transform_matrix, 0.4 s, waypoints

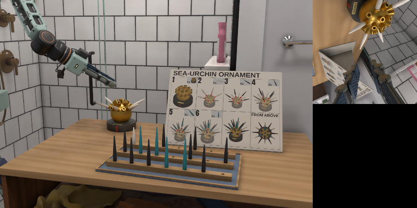R 573 -53 223, 77 33 -54, -22 94 26, 26. Base. Camera 685 -1342 425, 5 97 -22, 100 -5 0
matrix: -0.595 -0.219 0.773 0.573 0.086 0.939 0.332 -0.053 -0.799 0.264 -0.540 0.223; gripper: 0.026
base: 0.000 0.000 0.000

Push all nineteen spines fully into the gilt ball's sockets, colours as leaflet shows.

matrix: -0.188 -0.308 0.932 0.572 -0.042 0.951 0.306 -0.196 -0.981 0.018 -0.192 0.157
